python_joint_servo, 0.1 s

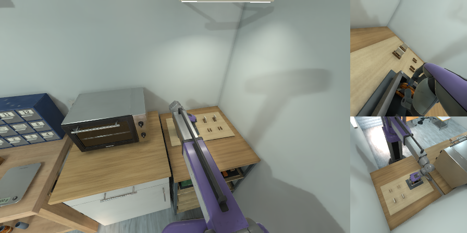R joints -9 87 213 -40 -95 93, 741 -17 69, -8 -7 -99, 6 -100 6, 0, tips 18 36 104, 19 58 104, 7 32 71, -8 28 65, -17 31 56. Torso joints 649. Base. Camera 41 164 787, 75 -6 -66, -8 -100 0
arm.servo_j([-0.153, 1.519, 0.213, -0.697, -1.655, 1.621])
arm.gripper.move(0.000)
arm.move_thumb(0.018, 0.036, 0.104)
arm.move_index(0.019, 0.058, 0.104)
arm.move_middle(0.007, 0.032, 0.071)
arm.move_ring(-0.008, 0.028, 0.065)
arm.move_little(-0.017, 0.031, 0.056)
torso.move(0.649)
base.move(0.000, 0.000, 0.000)

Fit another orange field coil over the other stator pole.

arm.servo_j([-0.149, 1.522, 0.213, -0.689, -1.654, 1.617])
arm.move_thumb(0.018, 0.039, 0.102)
arm.move_index(0.020, 0.054, 0.101)
arm.move_middle(0.007, 0.032, 0.070)
arm.move_ring(-0.008, 0.028, 0.064)
arm.move_little(-0.016, 0.031, 0.057)
